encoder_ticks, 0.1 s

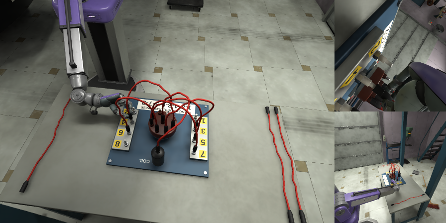R joints -19 66 201 -86 70 -20, 674 429 94, 61 79 -10, -79 61 0, 7, tips 14 36 122, 22 61 122, 2 56 123, -8 28 65, -17 31 56. Torso joints 715. Base. Camera 1147 644 823, -57 -5 -82, -12 99 2
1832,2805,201,1064,2846,1824,7,14,36,122,22,61,122,2,56,123,-8,28,65,-17,31,56,715,0,0,2048

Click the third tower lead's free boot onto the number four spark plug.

1834,2803,207,1049,2859,1814,0,23,82,87,19,33,110,4,31,106,-8,29,63,-17,31,58,715,0,0,2048
